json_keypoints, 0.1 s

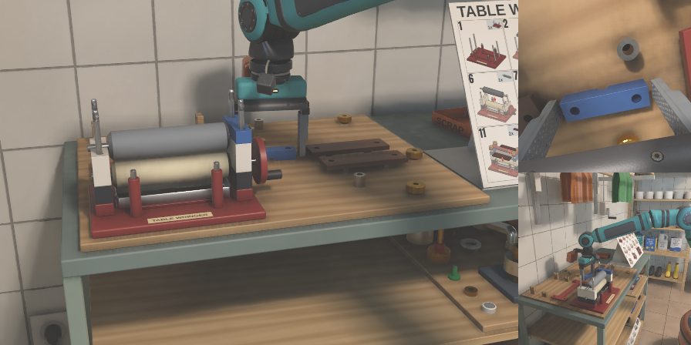R 893 203 789, 0 0 -100, 22 97 0, 94. Camera -106 592 1149, 88 -32 -35, -35 -94 -1
{"arm": {"points": [892.2, 202.4, 909.3, 879.8, 147.2, 789.1, 905.4, 258.2, 789.4]}}

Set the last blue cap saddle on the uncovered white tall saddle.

{"arm": {"points": [892.3, 202.5, 909.0, 879.9, 147.2, 788.9, 905.5, 258.2, 789.2]}}
